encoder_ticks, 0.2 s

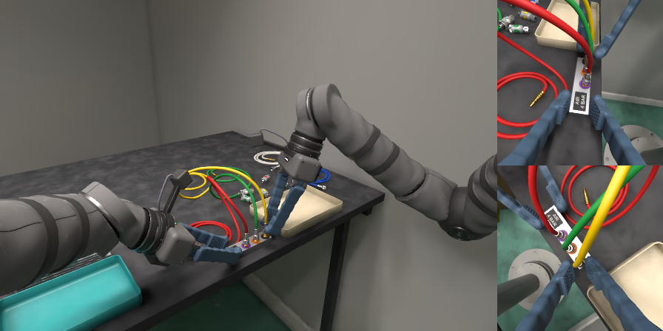R joints 10 33 1 122 106 -138 37, 451 -295 43, 22 29 -93, 65 -75 -8, 16. L joints 79 3 -112 61 -40 53 -106, 499 -201 25, -31 -75 -59, -92 38 0, 27. Camera 234 183 396, 46 -80 -39, -86 -50 1
2159,2425,2062,3431,3249,482,2473,16,2944,2081,771,2741,1598,2653,842,27

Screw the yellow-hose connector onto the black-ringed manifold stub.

2268,2515,1898,3399,3322,436,2549,16,2944,2080,770,2739,1597,2654,842,17
